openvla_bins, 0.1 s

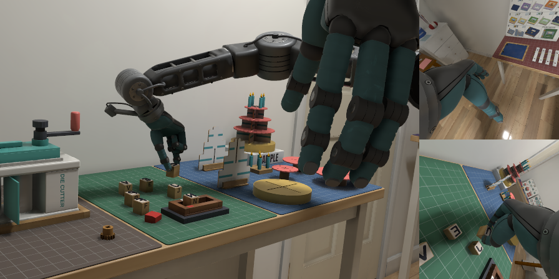R -90 60 1214, 23 97 2, 45 -13 88, 13, tips 15 25 124, 15 63 125, 7 44 63, -10 42 56. L 70 -11 365, -30 87 38, 0 -40 92, 96, tips 15 12 123, 21 -106 124, 4 -106 125, -13 -107 122. Base. Camera 362, 7 -98 -18

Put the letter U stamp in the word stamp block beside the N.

133 129 122 126 152 133 0 128 128 128 128 128 128 128 128 128 128 128 128 128 128 128 128 128 128 255 128 128 128 128 128 128 128 128 128 128 128 128 128 128 128
